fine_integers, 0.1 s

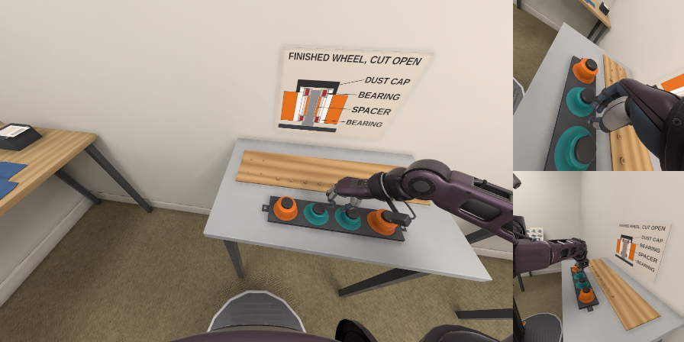R 376 -231 933, 0 0 -100, 56 83 0, 14, tips 13 26 105, 20 53 105, 6 53 105, -8 34 55, -18 33 50. Base. Camera 129 -2 1362, 66 1 -75, 1 -100 0
37600,-23091,93274,-9197,-30034,28,1393,1252,2634,10460,2040,5265,10541,568,5309,10533,-809,3380,5524,-1779,3273,5005,0,0,0

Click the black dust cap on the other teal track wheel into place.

37012,-27021,93150,-11267,-29316,8,1365,1276,2555,10495,2014,5314,10596,488,5219,10533,-816,3393,5511,-1753,3286,4999,-10,-11,0
